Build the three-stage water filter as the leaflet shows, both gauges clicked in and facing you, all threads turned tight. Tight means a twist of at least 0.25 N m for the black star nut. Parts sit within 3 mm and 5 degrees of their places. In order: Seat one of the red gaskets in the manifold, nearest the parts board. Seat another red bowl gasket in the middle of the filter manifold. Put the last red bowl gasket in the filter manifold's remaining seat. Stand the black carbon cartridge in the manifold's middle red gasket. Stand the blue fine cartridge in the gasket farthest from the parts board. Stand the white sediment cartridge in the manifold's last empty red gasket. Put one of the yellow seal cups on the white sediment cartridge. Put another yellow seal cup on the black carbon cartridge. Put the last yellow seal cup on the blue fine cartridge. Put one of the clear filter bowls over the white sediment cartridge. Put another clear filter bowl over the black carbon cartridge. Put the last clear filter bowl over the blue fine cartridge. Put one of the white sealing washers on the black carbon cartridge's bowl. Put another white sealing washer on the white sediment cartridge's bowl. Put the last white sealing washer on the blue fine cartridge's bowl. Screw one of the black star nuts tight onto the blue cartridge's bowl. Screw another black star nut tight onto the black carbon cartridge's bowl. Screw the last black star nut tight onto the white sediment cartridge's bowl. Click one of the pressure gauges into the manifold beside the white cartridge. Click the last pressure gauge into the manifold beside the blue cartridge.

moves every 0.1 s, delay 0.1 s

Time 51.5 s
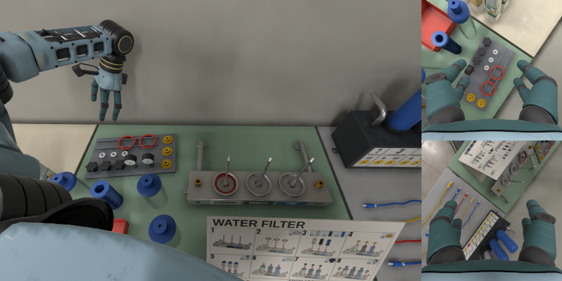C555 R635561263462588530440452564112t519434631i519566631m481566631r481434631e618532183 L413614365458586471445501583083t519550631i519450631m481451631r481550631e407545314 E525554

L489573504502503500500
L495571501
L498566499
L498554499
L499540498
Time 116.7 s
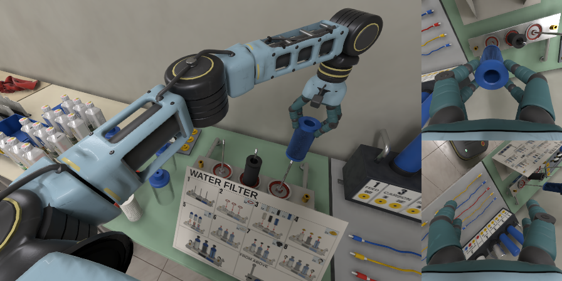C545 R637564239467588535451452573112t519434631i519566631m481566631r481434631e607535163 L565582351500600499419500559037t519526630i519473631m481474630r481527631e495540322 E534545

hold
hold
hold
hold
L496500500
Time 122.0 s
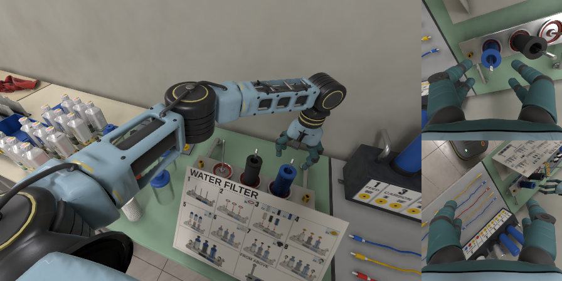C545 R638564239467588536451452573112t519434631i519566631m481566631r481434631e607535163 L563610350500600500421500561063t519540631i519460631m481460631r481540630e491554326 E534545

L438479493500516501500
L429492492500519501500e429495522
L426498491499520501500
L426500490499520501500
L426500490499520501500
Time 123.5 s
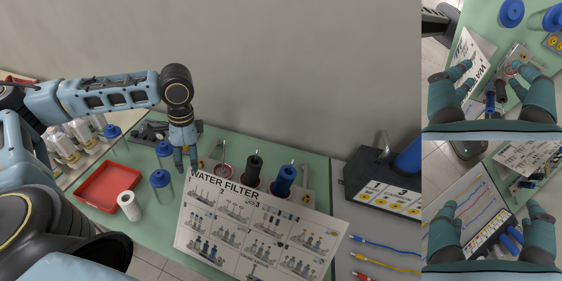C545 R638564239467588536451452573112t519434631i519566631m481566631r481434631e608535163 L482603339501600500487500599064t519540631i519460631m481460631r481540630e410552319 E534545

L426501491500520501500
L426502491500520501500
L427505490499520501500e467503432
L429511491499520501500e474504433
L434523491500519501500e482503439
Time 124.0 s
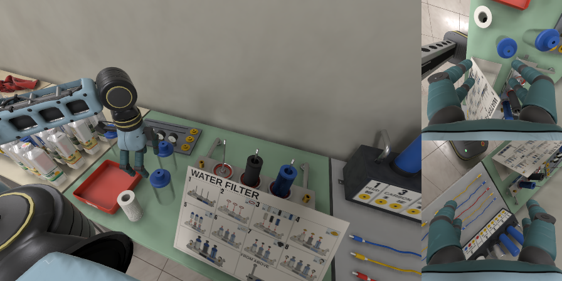C545 R638564239467588535451452573112t519434631i519566631m481566631r481434631e608535163 L453603336501600500515500599064t519540631i519460631m481460631r481540630e392552293 E534545

L440536492500517501500e488500447
L452549493500513501500e493498462
L464558495500509501500e497497479
L477561497500506501500e499498495
L486559498e500499506
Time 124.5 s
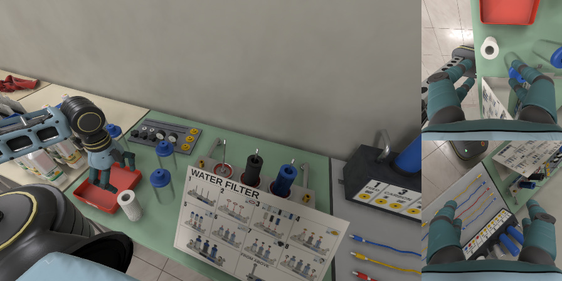C545 R638564239467588536451452573112t519434631i519566631m481566631r481434631e609535163 L433620333501600499534500594064t519540631i519460631m481460631r481540630e388552273 E534545

L493549498e500501511
L497536499
L499521498
L499510499
hold
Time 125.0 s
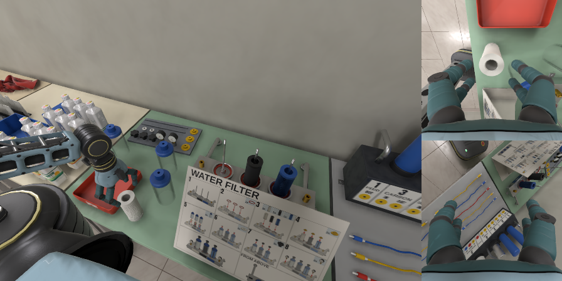C545 R638564239468588535451452573112t519434631i519566631m481566631r481434631e608535163 L430637332500600499536501593064t519540631i519460631m481460631r481540630e388552276 E534545

hold
hold
hold
hold
L501500500
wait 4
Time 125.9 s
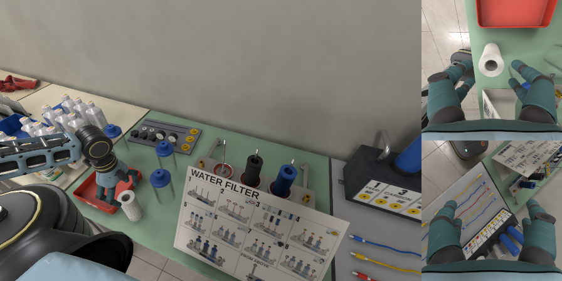C545 R638564239468588535451452573112t519434631i519566631m481566631r481434631e608535163 L430637333500600499536501593064t519540631i519460631m481460631r481540630e388552277 E534545

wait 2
L500507498
L501514498
L501522498
L500525499
L499522499
L499517499e502503506
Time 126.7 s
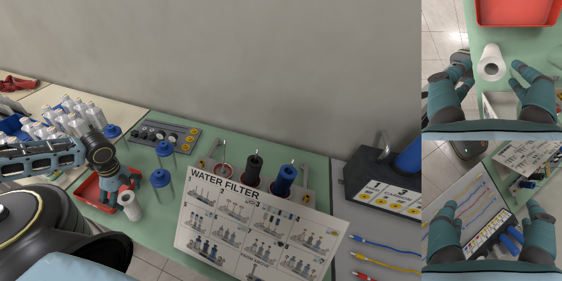C545 R638564239468588535451452573112t519434631i519566631m481566631r481434631e608535163 L431643332500600499536501593064t519540631i519460631m481460631r481540630e389552280 E534545

L499510499
hold
hold
Lt500494500i500506500m500507500r500493500
Lt500488500i500512500m500513500r500487500
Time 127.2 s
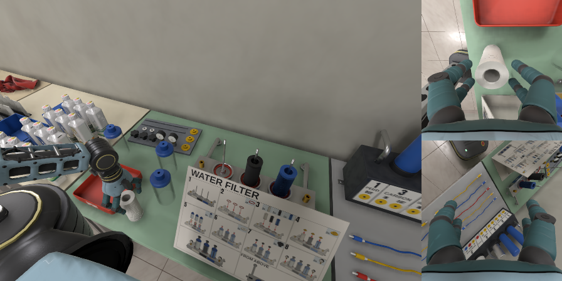C545 R638564239468588535451452573112t519434631i519566631m481566631r481434631e608535163 L431648332500600499536501593064t519540631i519460631m481460631r481540630e389554282 E534545

Lt500488500i500512500
Lt500488500i500512500m500512500r500488500
Lt500497500i500504500m500504500r500496500
Lt500493498i500512497m500512497r500489497
Lt500487496i500521493m500522493r500480494
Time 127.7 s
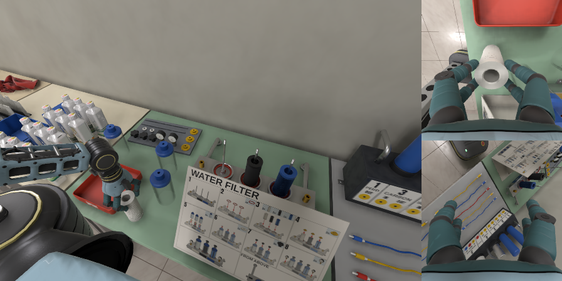C545 R638564239468588535451452573112t519434631i519566631m481566631r481434631e608535163 L431648332500600499536501593041t519528631i519471631m481471631r481528631e389554282 E534545

Lt500485495i500524492m500524492r500477493
hold
Lr500479493
hold
hold
L500494499
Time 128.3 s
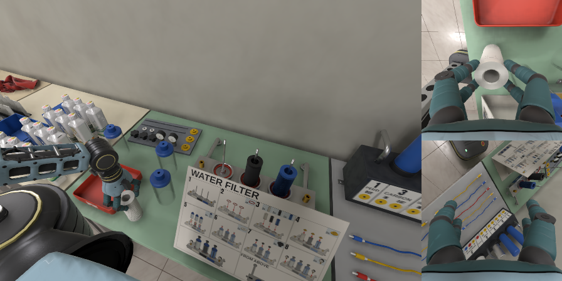C545 R638564239468588535451452573112t519434631i519566631m481566631r481434631e608535163 L431648332500600499536501593038t519527630i519473631m481473630r481526630e389554282 E534545

L500486499
L500474499
L499463499
L499449499e495499475
L499438499
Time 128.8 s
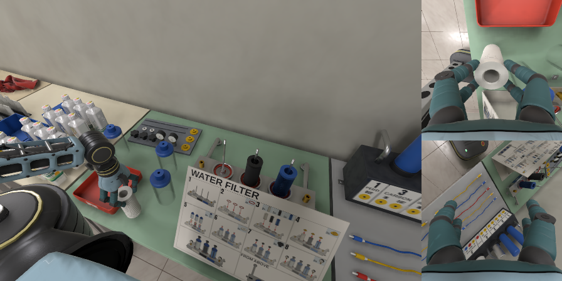C545 R638564239468588535451452573112t519434631i519566631m481566631r481434631e608535163 L431639332500600500536500593038t519527630i519473631m481473630r481526630e388552278 E534545

L500430499
L500427499e498501483
L502427501500501500500
L505427502
L513430506500502500500
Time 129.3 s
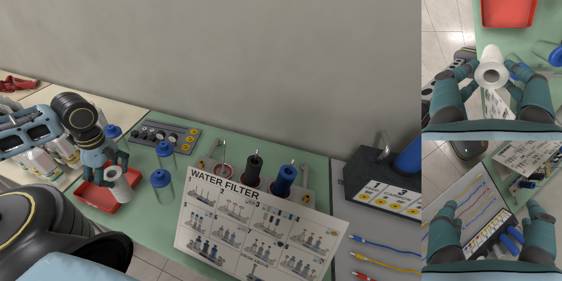C545 R638564239468588535451452573112t519434631i519566631m481566631r481434631e608535163 L431611333500600500537500593038t519527630i519473631m481473630r481526630e387553270 E534545

L523433510e503501536
L536442516499503500500
L547452522499505500500
L557466526499506500500
L563478529500506499500
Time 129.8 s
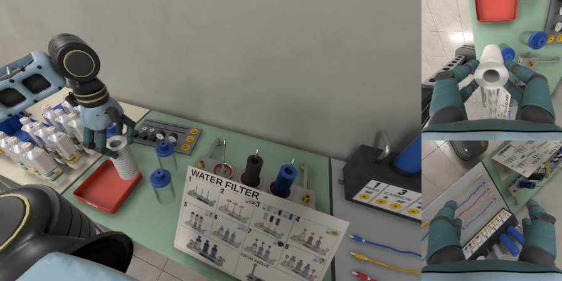C545 R638564239468588535451452573112t519434631i519566631m481566631r481434631e609535163 L443587338500600500540500591038t519527630i519473631m481473630r481526630e390552284 E534545

L567489529500506499500
L568495529500506499500
L568498529500506499500
L568499530501506499500
L568500530501506499500e558498548
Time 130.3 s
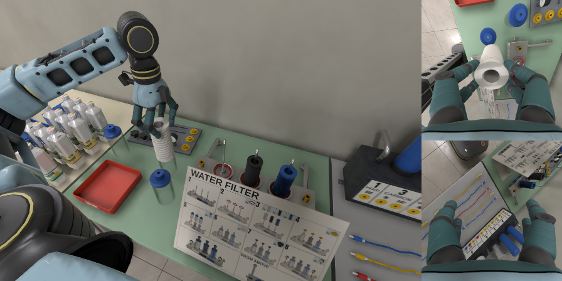C545 R638564239468588535451452573112t519434631i519566631m481566631r481434631e608535163 L469583351500600499548501588038t519527630i519473631m481473630r481526630e404550312 E534545

L568500530501506499500e560496542
L568500530501506499500
L567499530501506499500
L564499528502506499500
L559499525502505499500
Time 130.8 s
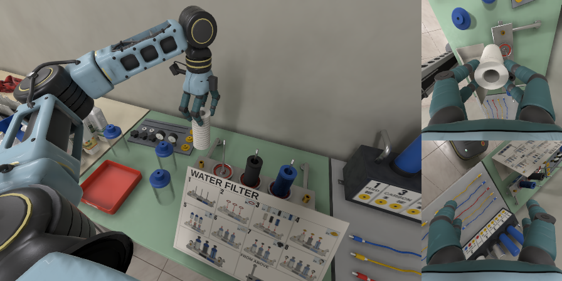C545 R638564239468588535451452573112t519434631i519566631m481566631r481434631e608535162 L496583364500600498555501583038t519527630i519473631m481473630r481526630e428549330 E534545

L547500520502504500500
L535500515501503500500
L520500509
L509500505501501499500
hold
